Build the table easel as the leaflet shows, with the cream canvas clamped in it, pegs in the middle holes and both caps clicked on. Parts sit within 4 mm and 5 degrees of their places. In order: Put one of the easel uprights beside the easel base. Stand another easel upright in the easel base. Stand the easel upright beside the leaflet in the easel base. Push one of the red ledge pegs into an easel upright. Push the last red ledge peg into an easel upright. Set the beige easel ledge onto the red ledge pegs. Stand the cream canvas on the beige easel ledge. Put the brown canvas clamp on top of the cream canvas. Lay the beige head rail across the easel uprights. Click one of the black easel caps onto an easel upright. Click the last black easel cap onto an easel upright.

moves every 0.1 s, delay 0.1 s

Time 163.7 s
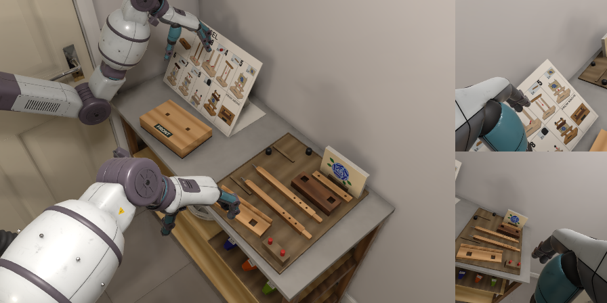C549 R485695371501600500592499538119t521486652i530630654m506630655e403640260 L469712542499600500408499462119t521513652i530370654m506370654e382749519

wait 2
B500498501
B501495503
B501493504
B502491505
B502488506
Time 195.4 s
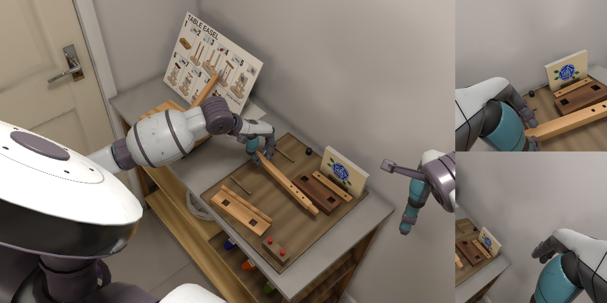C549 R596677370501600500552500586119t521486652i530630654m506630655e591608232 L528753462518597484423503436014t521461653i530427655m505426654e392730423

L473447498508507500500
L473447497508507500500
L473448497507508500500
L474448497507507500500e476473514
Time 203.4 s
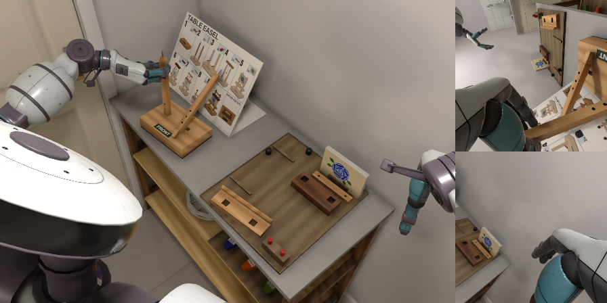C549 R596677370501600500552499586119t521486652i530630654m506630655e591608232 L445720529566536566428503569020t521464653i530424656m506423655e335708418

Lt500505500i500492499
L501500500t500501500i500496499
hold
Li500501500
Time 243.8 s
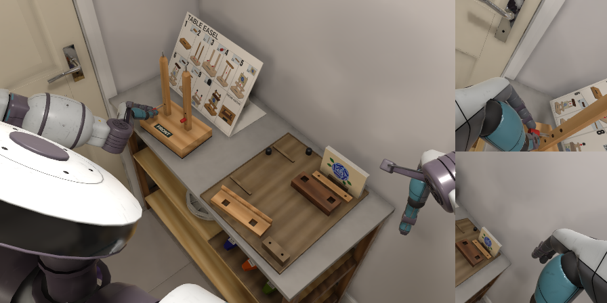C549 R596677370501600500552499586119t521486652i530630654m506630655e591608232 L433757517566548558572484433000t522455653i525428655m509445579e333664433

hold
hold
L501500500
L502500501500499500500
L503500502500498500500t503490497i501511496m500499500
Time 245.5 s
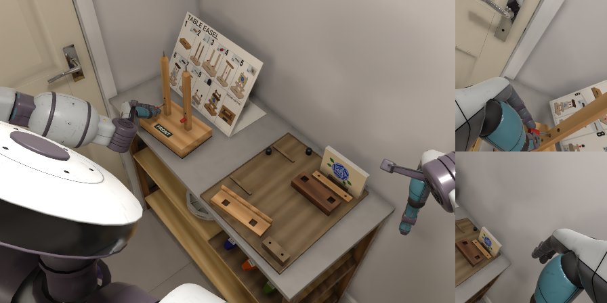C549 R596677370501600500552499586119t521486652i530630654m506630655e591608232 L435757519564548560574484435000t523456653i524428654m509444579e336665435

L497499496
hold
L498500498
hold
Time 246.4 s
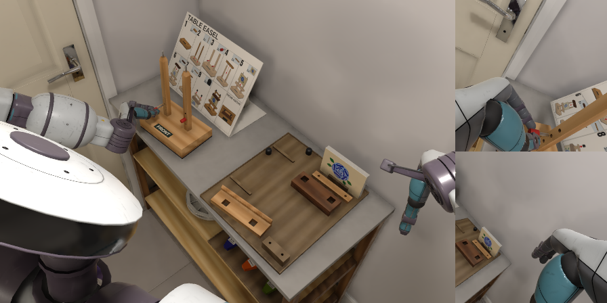C549 R596677370501600500552499586119t521486652i530630654m506630655e591608232 L434757518564548560574484435000t523456653i524428654m509444579e335665434

L503499502
L503499503
L503500504
L503501504
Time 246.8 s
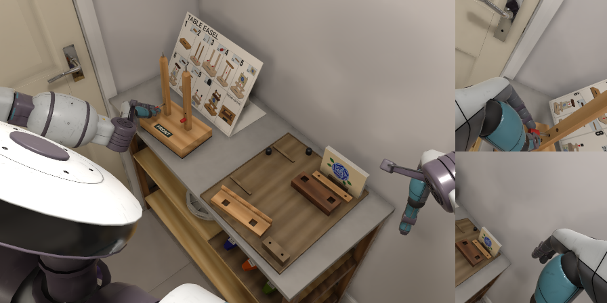C549 R596677370501600500552499586119t521486652i530630654m506630655e591608232 L436757519564548560573484434000t523456653i524428654m509444579e335664435

L504501504
L504501504
L503500504
L503500504t501490497
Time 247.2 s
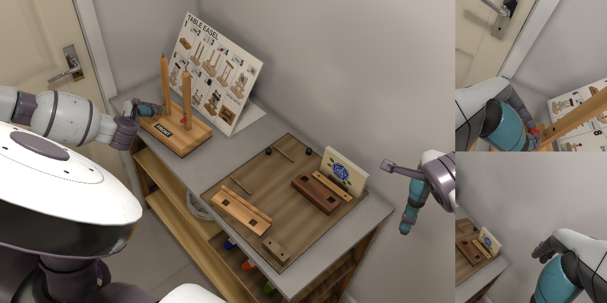C549 R596677370501600500552499586119t521486652i530630654m506630655e591608232 L437757521564548560573484434000t523456653i524428654m509444579e337665436

L503500504
L504501504
L504501503
L504501503
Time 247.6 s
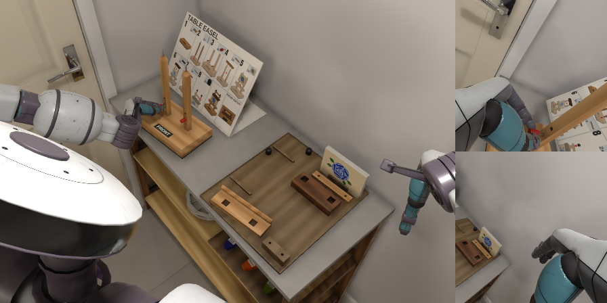C549 R596677370501600500552499586119t521486652i530630654m506630655e591608232 L439757522564548560573484434000t522456653i524428654m509444579e338665436

L504500504
L504500505
L504500505
hold
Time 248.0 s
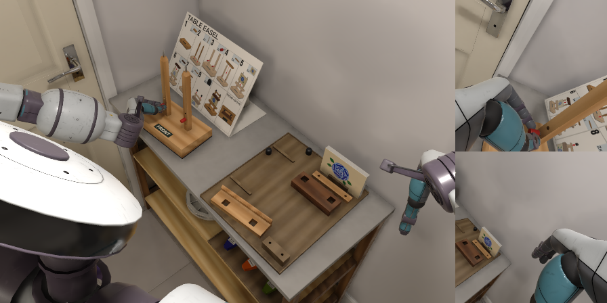C549 R596677370501600500552499586119t521486652i530630654m506630655e591608232 L440757524564548560573484434000t522456653i524428654m509444579e340665437

L502500502
hold
hold
hold
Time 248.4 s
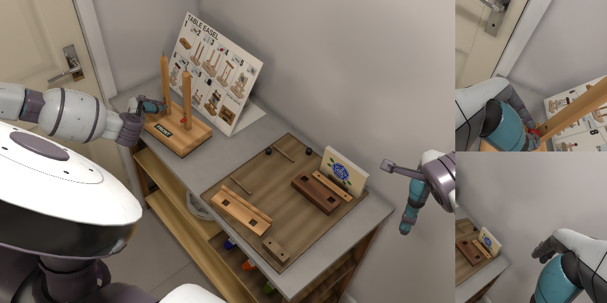C549 R596677370501600500552499586119t521486652i530630654m506630655e591608232 L441757524564548560573484434000t522456653i524428654m509444579e341666438

hold
hold
Lt500492498i501508498
Lt500497499i500503499
Lt500501500i500499500
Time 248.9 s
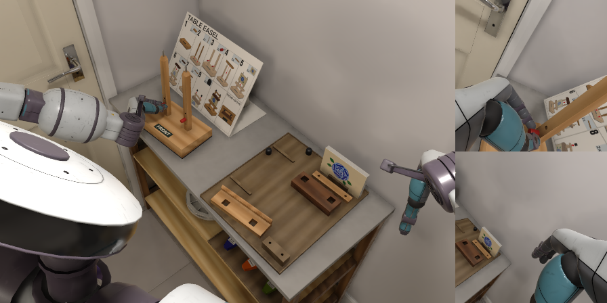C549 R596677370501600500552499586119t521486652i530630654m506630655e591608232 L441757524564548560573484434000t522456653i524428655m509444579e341666438

hold
Lt501501500i500499500
Li500499500
Lt500503500i499497500
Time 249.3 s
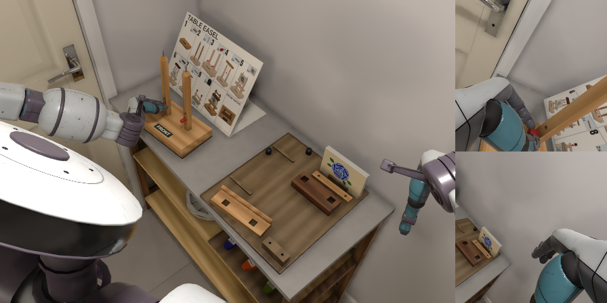C549 R596677370501600500552499586119t521486652i530630654m506630655e591608232 L441757525564548560573484434002t522458653i524426655m509444579e341666438

Lt500506500i499494500m500501503
Lm500501504
Lt500504500m500501509
Lm500500505
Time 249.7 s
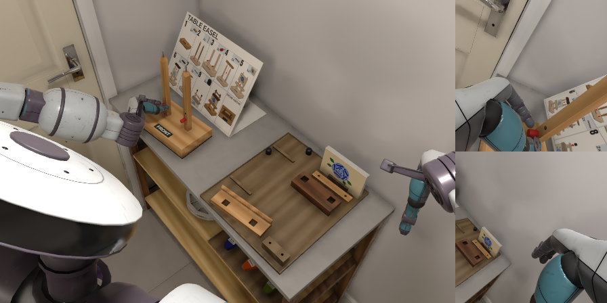C549 R596677370501600500552499586119t521486652i530630654m506630655e591608232 L441757525564548560573484434010t522463653i523421655m509445582e341666438

L498499498m500500503
L495498495m500500503
L491496492
L488494489
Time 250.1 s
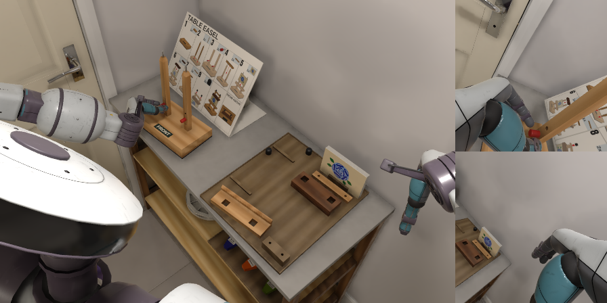C549 R596677370501600500552500586119t521486652i530630654m506630655e591608232 L440757523564548560573484434011t522464653i523420655m509445588e340665437

L487493488m500500503
L488493488
L490495490m500500503
L493497493
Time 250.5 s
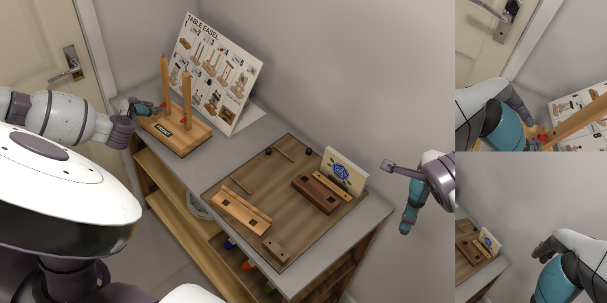C549 R596677370501600500552499586119t521486652i530630654m506630655e591608232 L435754519564548560573484434011t522464653i523420655m509446591e334664434

hold
hold
hold
L500500500t499501501i500497501m499500501
Lt499512503i500486503m499501512
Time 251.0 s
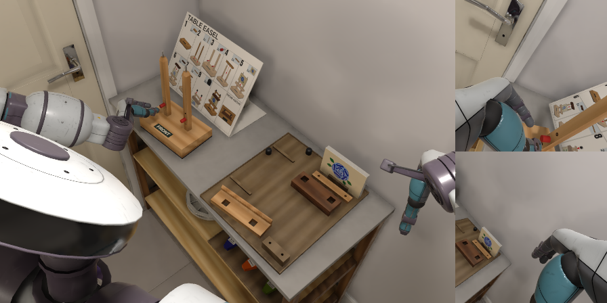C549 R596677370501600500552499586119t521486652i530630654m506630655e591608232 L433753517564548560573484434011t522464653i523420655m509446593e332663433

Lt499527503i499469502m498486539
Lt500541499i503465500m497449557
Lt501534497i505468497m498433547
Lt501525495i507479496m499446521
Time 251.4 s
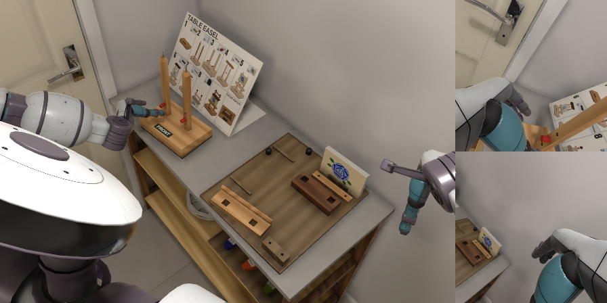C549 R596677370501600500552499586119t521486652i530630654m506630655e591608232 L433753517564548560573484434074t521497656i524386657m506418645e332663432

Lt500512497m500472502
Lm500485500
Lm500491500
hold
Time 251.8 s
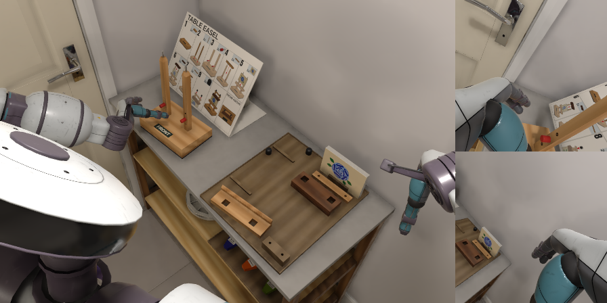C549 R596677370501600500552499586119t521486652i530630654m506630655e591608232 L433753517564548560573484434119t521514652i530370653m506373655e332663432

hold
Lm500499500
L502499498499499500500t500492502i500507501m500503500
L507499493497497500500t500489502i500510501m500507500
L515498485495494500500t500486501i500512501m500510500
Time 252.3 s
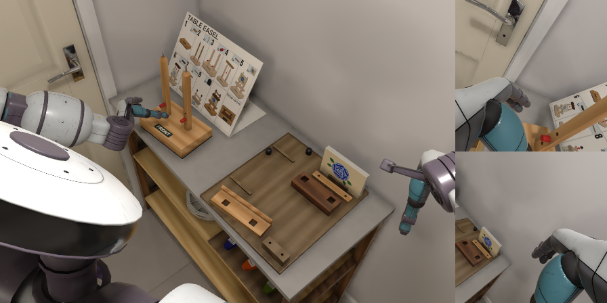C549 R596677370501600500552499586119t521486652i530630654m506630655e591608232 L434753517564548560574483435117t521510653i530375654m506372654e332663433

L523498477492491500500t500488500i500511500m500511500e521497514
L529498471489488500500t500490500i500511500m500511500
L533498467487486501500t500491500i500511500m500511500
L534498466486485501500t500495500i500505500m500511500
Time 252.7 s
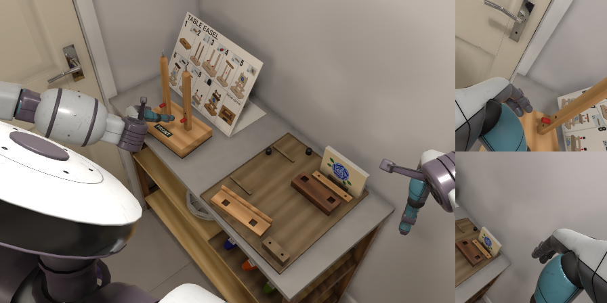C549 R596677370501600500552500586119t521486652i530630654m506630655e591608232 L442753507556555562582476448087t521495653i530389655m506385654e339663437

L534498465486485501500t500496500i500505500m500510500
L534498466486485502500t500497500i500504500m500505500
L533499465486485502500t500497500m500503500
L533499466486485502500t500497500
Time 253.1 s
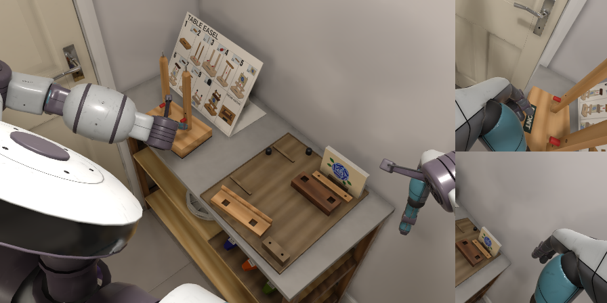C549 R596677370501600500552500586119t521486652i530630654m506630655e591608232 L455752493542567561591469472073t521490653i530396655m506396654e355664445

L532499466486485502500t500499500i500501500e546503513
L532499466486485502500t500495500i500504500m500503500e546504511
L532499466486485502500t500499500i500501500m500501500e544506509
L531501466485485502500t500497500i500502500m500502500e545505508
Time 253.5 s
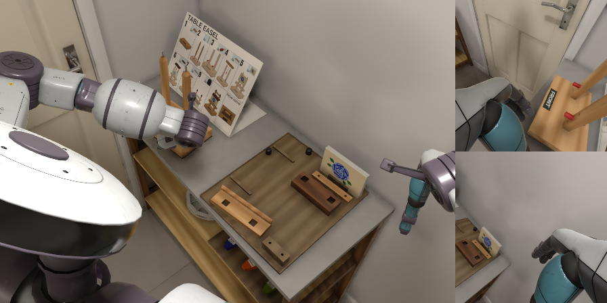C549 R596677370501600500552499586119t521486652i530630654m506630655e591607232 L467752479528579555595468497067t521487653i530399655m506398655e373666450

L531500467486485501500t500501500i500498500m500499500e545496508
L532498468486485501500e545490506
L531500467486485502500e545489504
L532498467486485501500e541495502
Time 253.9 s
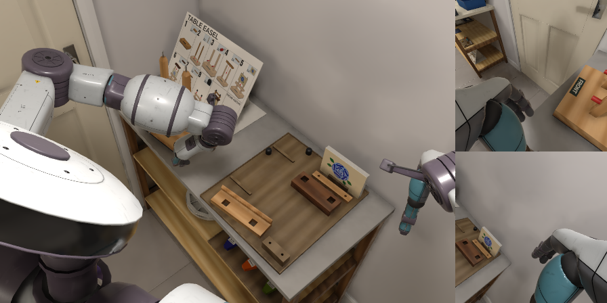C549 R596677370501600500552499586119t521486652i530630654m506630655e591608232 L480753463515589542592472526068t521487653i530398655m506397654e395664453

L531500467486485501500
L530501467485485501500
L530503468485485501500
L531509468486485501500
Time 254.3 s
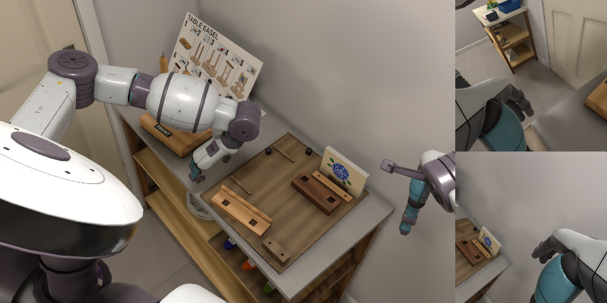C549 R596677370501600500552500586119t521486652i530630654m506630655e591608232 L491753451507596529586480547069t521487653i530398655m506397654e406667452

L531515468486485501500e530521493
L530518468487485501500
L528519470487486500500
L523518474489488500500
